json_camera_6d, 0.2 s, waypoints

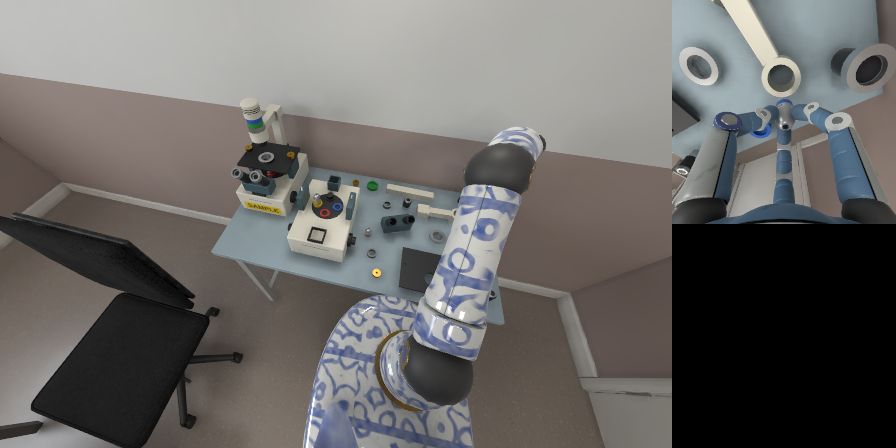R 492 -57 788, 0 56 83, 96 -25 17, 17, tips 0 -15 146, 15 9 146, -14 9 146. Base. Camera 716, 0 -56 -83
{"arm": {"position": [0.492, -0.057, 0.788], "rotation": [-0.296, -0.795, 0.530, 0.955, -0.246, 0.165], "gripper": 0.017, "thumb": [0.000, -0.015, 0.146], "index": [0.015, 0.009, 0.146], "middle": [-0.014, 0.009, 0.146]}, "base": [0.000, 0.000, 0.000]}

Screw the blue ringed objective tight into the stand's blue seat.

{"arm": {"position": [0.441, -0.066, 0.773], "rotation": [-0.442, -0.742, 0.504, 0.897, -0.364, 0.250], "gripper": 0.003, "thumb": [0.000, 0.008, 0.131], "index": [-0.015, -0.009, 0.123], "middle": [0.015, -0.009, 0.124]}, "base": [0.000, 0.000, 0.000]}
